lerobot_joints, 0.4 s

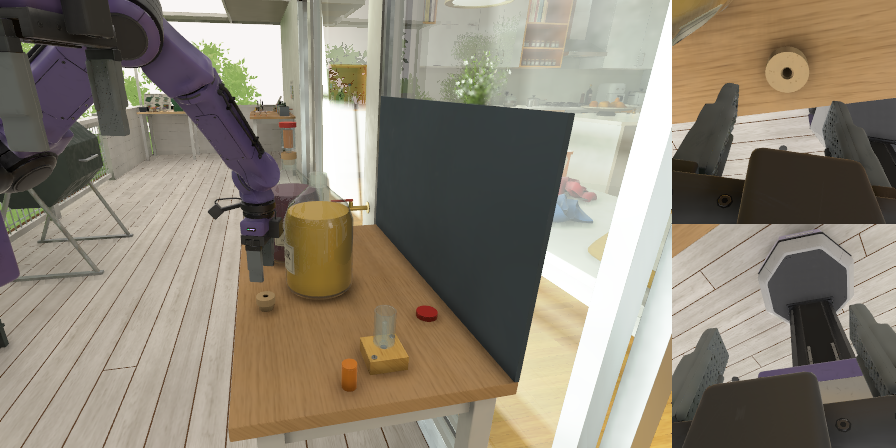R joints 140 7 83 86 100 116 -141, 353 67 434, 0 0 -100, 0 -100 0, 94. L joints 131 -5 -41 116 68 -47 -62, 386 455 100, 0 0 -100, 0 -100 0, 66. Torso joints 681. Base. Camera 643 -264 474, -12 93 -34, 99 13 0
{"right_j1.pos": 139.6, "right_j2.pos": 7.2, "right_j3.pos": 83.3, "right_j4.pos": 85.7, "right_j5.pos": 100.4, "right_j6.pos": 115.6, "right_j7.pos": -141.0, "right_grip.pos": 100, "left_j1.pos": 131.5, "left_j2.pos": -5.3, "left_j3.pos": -40.9, "left_j4.pos": 115.5, "left_j5.pos": 67.6, "left_j6.pos": -47.4, "left_j7.pos": -62.1, "left_grip.pos": 70, "t1.pos": 680.6, "forward.pos": 0.0, "left.pos": 0.0, "turn_left.pos": 0.0}

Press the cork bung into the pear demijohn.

{"right_j1.pos": 139.5, "right_j2.pos": 7.2, "right_j3.pos": 83.3, "right_j4.pos": 85.7, "right_j5.pos": 100.4, "right_j6.pos": 115.6, "right_j7.pos": -141.0, "right_grip.pos": 100, "left_j1.pos": 129.9, "left_j2.pos": -4.0, "left_j3.pos": -39.6, "left_j4.pos": 115.1, "left_j5.pos": 68.7, "left_j6.pos": -45.0, "left_j7.pos": -64.0, "left_grip.pos": 70, "t1.pos": 681.1, "forward.pos": 0.0, "left.pos": 0.0, "turn_left.pos": 0.0}
